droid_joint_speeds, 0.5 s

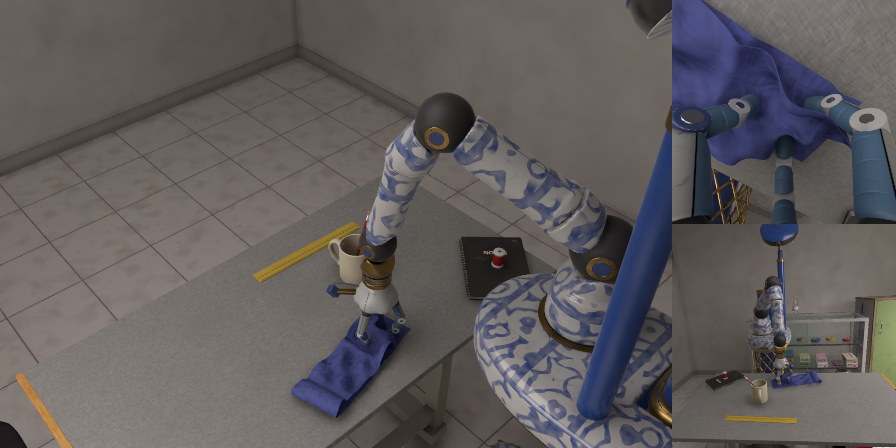R joints -28 51 -4 115 13 14 88, 420 169 19, 0 0 -100, 26 -97 0, 44, tips 0 -32 146, 25 15 146, -24 14 146. Torso joints 583. Camera -322 909 1191, 58 -50 -64, -66 -75 -1

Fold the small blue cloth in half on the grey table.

[-0.01, -0.03, -0.01, 0.01, 0.00, 0.02, 0.00, 0.41, 0.000, -0.020, 0.001, 0.020, 0.012, 0.001, -0.021, 0.013, -0.001, 0.000]
